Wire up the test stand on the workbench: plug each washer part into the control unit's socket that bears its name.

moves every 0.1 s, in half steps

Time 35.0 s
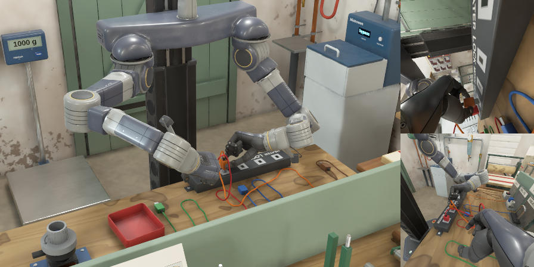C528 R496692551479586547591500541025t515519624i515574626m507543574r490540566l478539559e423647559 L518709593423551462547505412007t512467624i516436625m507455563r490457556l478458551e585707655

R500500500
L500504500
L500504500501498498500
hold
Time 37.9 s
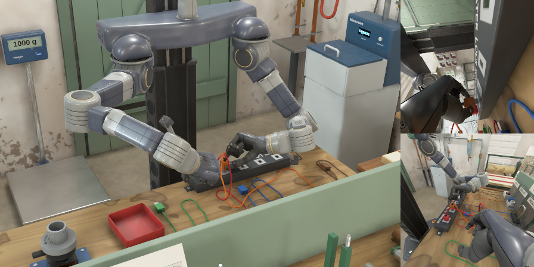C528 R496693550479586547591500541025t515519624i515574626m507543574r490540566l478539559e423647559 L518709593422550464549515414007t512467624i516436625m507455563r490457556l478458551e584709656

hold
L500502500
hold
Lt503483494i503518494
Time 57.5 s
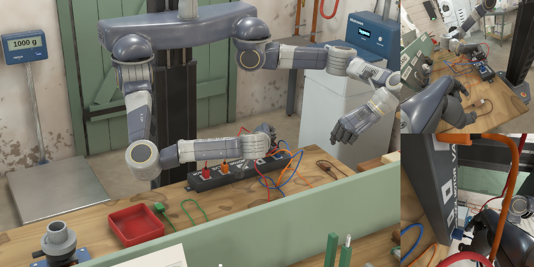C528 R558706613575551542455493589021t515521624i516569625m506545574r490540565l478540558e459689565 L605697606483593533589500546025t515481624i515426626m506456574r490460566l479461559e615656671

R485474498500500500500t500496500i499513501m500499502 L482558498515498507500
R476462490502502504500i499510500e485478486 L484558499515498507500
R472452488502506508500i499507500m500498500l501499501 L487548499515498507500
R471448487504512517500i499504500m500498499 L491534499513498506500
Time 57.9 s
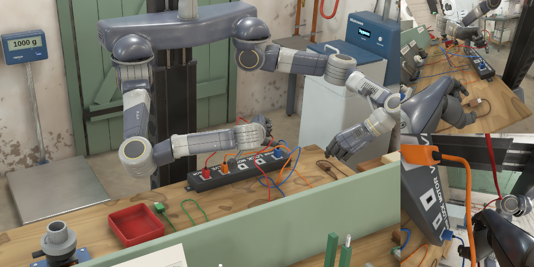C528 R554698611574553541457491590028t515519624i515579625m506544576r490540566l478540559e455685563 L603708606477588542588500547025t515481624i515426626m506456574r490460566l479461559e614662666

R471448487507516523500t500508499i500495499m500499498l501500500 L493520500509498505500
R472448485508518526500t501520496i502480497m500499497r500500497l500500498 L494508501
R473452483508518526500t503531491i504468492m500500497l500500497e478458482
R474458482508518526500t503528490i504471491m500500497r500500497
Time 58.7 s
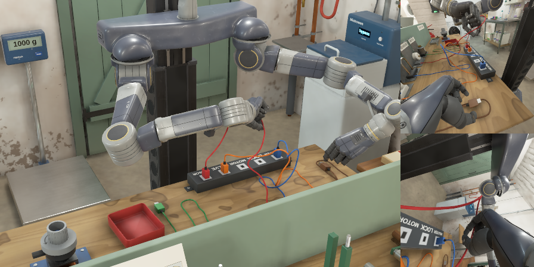C528 R544682604559575530489470595000t516542621i517556622m506543569r490540560l479540554e447671557 L602710606475586545588501548025t515481624i515426626m506456574r490460566l479461559e613664664

R498498499501502503500t499496502i499504502m500500497l500500498
Rt499496502i499504502m500500497r500501498l500501498
Rt500497502i499503502m500501499l500501500
Rt500497501i499502501m500501501r500501501l500500501
Rm500501503r500500503l500499502
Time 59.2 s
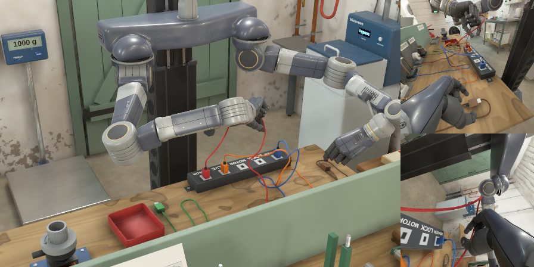C528 R544682603559575530490470595000t515537623i516561625m506543566r490541558l478541553e447670557 L602710606475586545588501548025t515481624i515426626m506456574r490460566l479461559e613664664

R497500501m500500503l501499503
R497502501t500500501m500500503r500499503
Rm500500503l500499502
Ri500501500r500500502
Rm500500502l500500501
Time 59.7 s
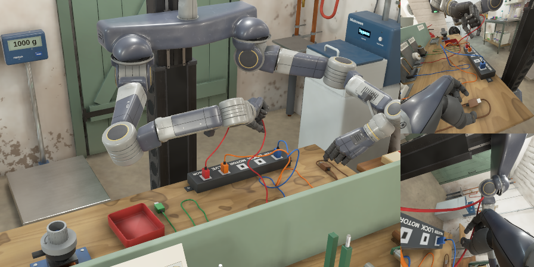C528 R544683603559575530490470595001t515537624i516562625m506543571r490541563l478539557e447671557 L602710606475586545588501548025t515481624i515426626m506456574r490460566l479461559e613664664

Rr500500501l501500501
Rr500500501 L496500500
Rm500500501l500500501 L493504500
L486510501
L480514502501500503500
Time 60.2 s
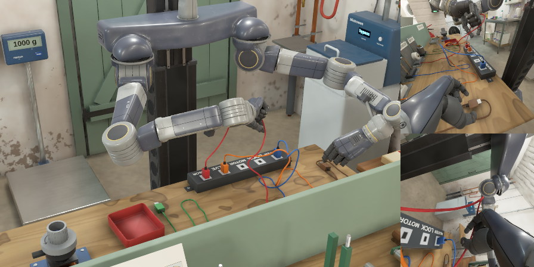C528 R544683603559575530490470595001t515537624i516562625m506543572r490541564l479539558e447671557 L601711606475586545588501548025t515481624i515426626m506456574r490460566l479461559e613665664

L482518503
L485526505500500500500e498508503
Rr500500501 L490528505t500495500i500506500
L494526506
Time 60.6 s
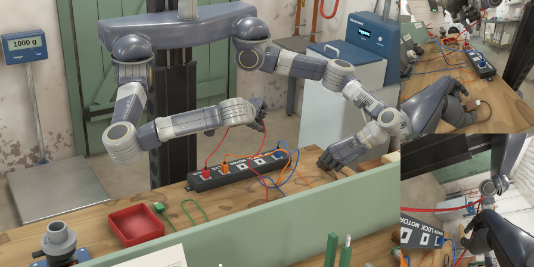C528 R544683603559575530490470595001t515537624i516562625m507543572r490541564l478539558e447671557 L597717606474585545588501548023t515480624i515427626m506456574r490460566l479461559e613667665

L495520504t500495500i500507500
L495512504t500496500i500507500
L498506503t500496500i500507500
Lt500496500i501507500
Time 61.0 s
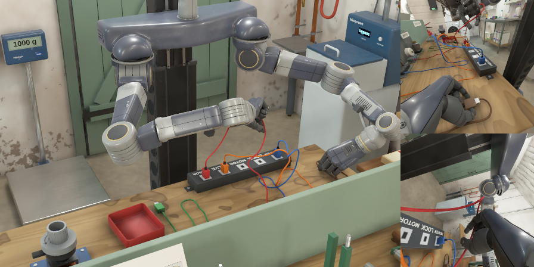C528 R544683603559575530490470595001t515537624i516562625m507543572r490541565l478539558e447671557 L597720607474585545588501548013t516474624i515436626m506456574r490460566l479461559e612669666

Lt500496500i501507500
Lt500495499i501507498
Lt500484496i502516494m500500498r500499498l500500498
Lt502474491i504525489m500500497r500500497
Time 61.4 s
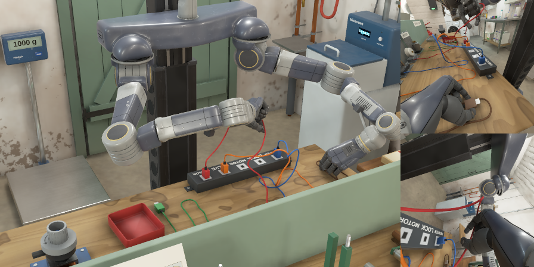C528 R544683603559575530490470595001t515537624i516562625m507543572r490541565l478539558e447671557 L597720607474585545588501548010t516473625i516440626m506456574r490460565l479460559e612669666

Lt502471489i505526488m500500497r500500497l500500497
Lt502470489i505528487m500500497r500500497
Lm500500497r500500497l501499498
Lt502472489m500500497r500500497l501499498
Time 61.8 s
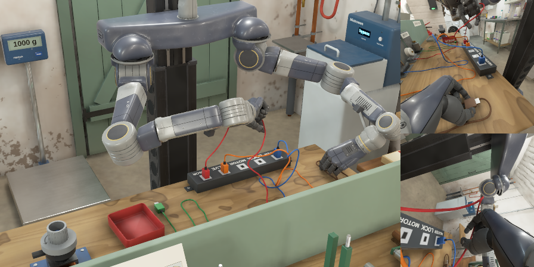C528 R544683603559575530490470595001t515537624i516562625m507543572r490541565l478539558e447671557 L597721607474585545588501548008t516471624i516440626m507456570r490460562l479460556e612669666

R496498500500502500500 L497498501m500500497r500500497l500499498
R489500495501506506500 L497488501
R481500488503510511500 L497474501497502501500t501479494i504522492m500500497r500499497l500500498
R467502477505512515500t500492500i500503500m500500502r500499501l500500501e466486498 L496458502488510504500t500487497i503515495m500500497l500499498
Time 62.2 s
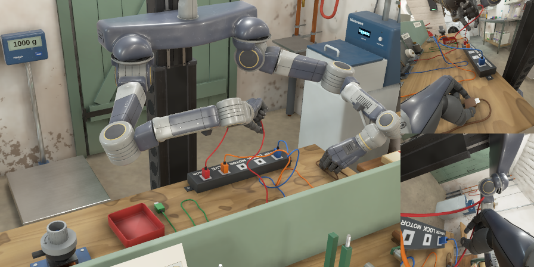C528 R542683602557577528495469595001t515537624i516562625m507543572r490541565l478539558e444670557 L597718607474586544588502547008t516471624i516440626m507456566r490460558l479459553e613669666

R453504469505514519500t500483500i500511500 L497450505480516506500m500500497l500499498
R448504463506516520500 L498446503474518508500m500499498r499499499e504482512
R446504462506516520500i499508500 L498446503471520508500m500499498
R444504461504516521500 L498446503470520510500
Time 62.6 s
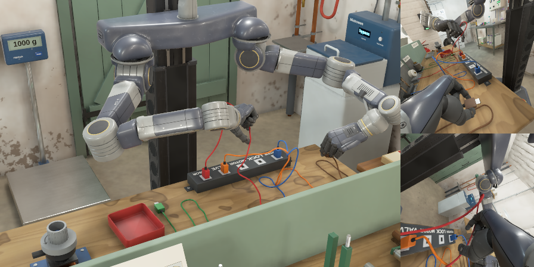C528 R533684595549583526509465593021t515522624i516572625m507543574r490540566l478539559e433668557 L597708607475591533593513536010t516472625i517440626m507455563r490459556l478458551e614665669

R447504460504518521500e451480507 L495448504472520511500t501485496r500498499
R447506460506516520500e453478508 L492448505473520509500
R447506460506516520500 L485450505473522509500
R447506460505516522500 L476454504473522509500
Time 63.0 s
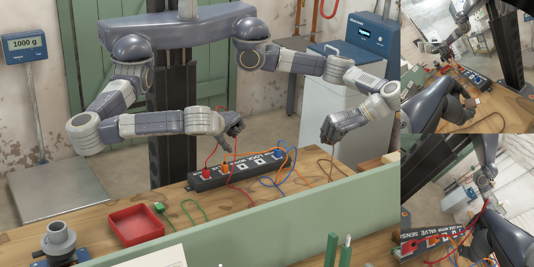C528 R519686585537590524529464589024t515520624i515574625m507543574r490540566l478539559e422664560 L595696607471595515595527513010t516472624i517440626m507455562r490457556l478458551e614664671

R447506460505516522500 L469460504473520509500
R449504461505516519500e464480513 L461468506473520509500e499508509
R449504461505516519500e467476512 L456478506472520511500e498512511
R447506460505516522500e471480513 L452486506472520511500e497520505
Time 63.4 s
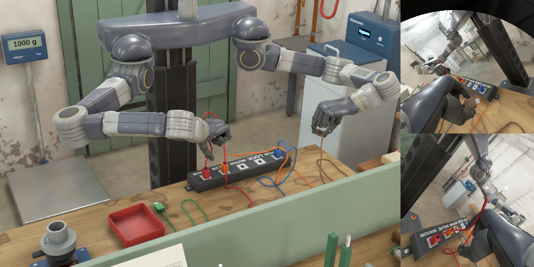C528 R507687575526594524545466583024t515520624i515574625m507543574r490540566l478539559e414660563 L587689607466594500594534492010t516472624i517440626m507455562r490457556l478458551e614666673

R447506460505516522500e474482512 L450492505471520508500t501482495i502518493e495526504
R449506461506516520500e477482511 L449498504471520508500t501485496i502515495e493530503
R449506461506516520500e479482511 L449502504472520511500t501484495i502516494e492532502
R447506460504516521500e482484510 L450504505472520511500t501485496i502515495
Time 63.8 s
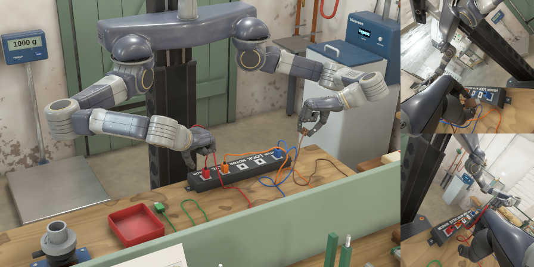C528 R495689566514596526560471574024t515520624i515574625m507543574r490540566l478539559e408657565 L576688607458590486588536469010t516472624i517440626m507455562r490457556l478458551e613672675

R448506459504516521500e486478508 L452504506473520509500t501484495i502517494
R450506460505518522500 L450504505473520509500t501486496i502515495
R449506461505516522500 L450502505470522510500
R447506460504516521500 L450504505470522510500
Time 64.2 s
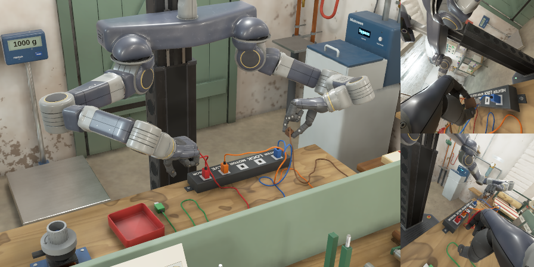C528 R485690558503596529572478566024t515520624i515574625m507543574r490540566l478539559e404653568 L566688608450583476580534451010t516472624i516440626m507455562r490457556l478458551e610680674

R449506461505516519500e496480502 L450506505473520509500
R450506462506516520500e500480500 L451510503473520509500
R452506463505516522500e503482499 L453516504472520511500e485528493
R461506469504516521500e504484498 L456522503472520511500e489518498
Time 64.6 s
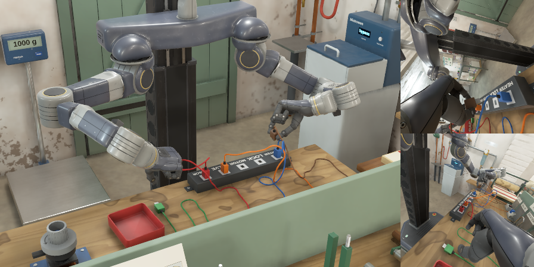C528 R472692548491594534584489554024t515520624i515574625m507543574r490540566l478539559e403649568 L553691608438571467567526430010t516472624i516440626m507455562r490457556l478458551e606687673

R470504477505516519500e507486497 L462528505471520508500e492514502
R479502485504514517500 L469536504471520508500e487522499
R489500491503510514500 L479542504473520509500e480532497
R495500497 L489538503474520508500e480530497
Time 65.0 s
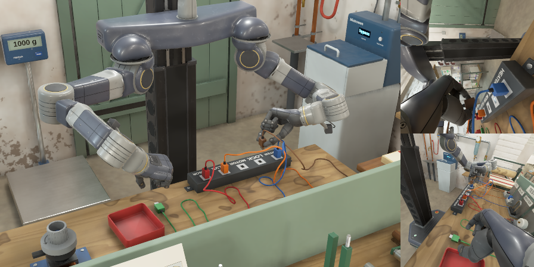C528 R466693544483591538590498544024t515520624i515574625m507543574r490540566l478539559e404646568 L546698608428559463554513417010t516472624i516440626m507455562r490457556l478458551e603692673

L496532502477516507500e485522498
L501522503488510504500
L501512503
L499504502498500499500
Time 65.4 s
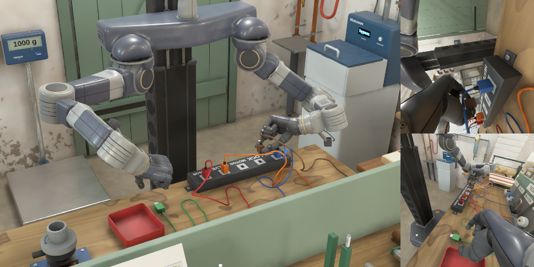C528 R466693544482591538590499544024t515520624i515574625m507543574r490540566l478539559e404646568 L545703608423552463546506412010t516472624i516440626m507455562r490457556l478458551e601696673

hold
hold
hold
hold
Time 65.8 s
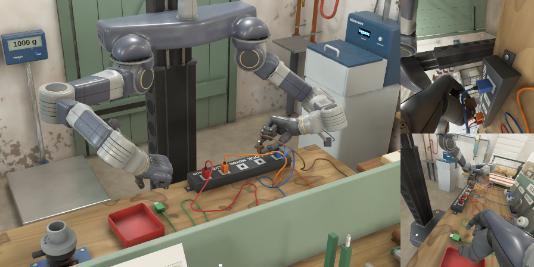C528 R466693544482591538590499544024t515520624i515574625m507543574r490540566l478539559e404646568 L545703608423552463546505412010t516472624i516440626m507455562r490457556l478458551e601696673

R502498504 L501500503
L502498504
hold
hold
